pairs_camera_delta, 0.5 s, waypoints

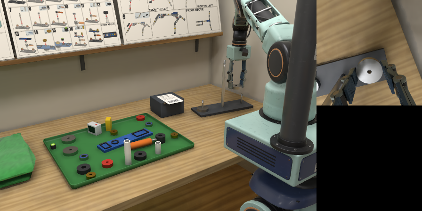R 373 -106 1509, 2 93 37, 93 -15 33, 52. Base. Camera 568, -2 -93 -36

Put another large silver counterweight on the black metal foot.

position x=+23 y=+17 z=-16 grip=-9
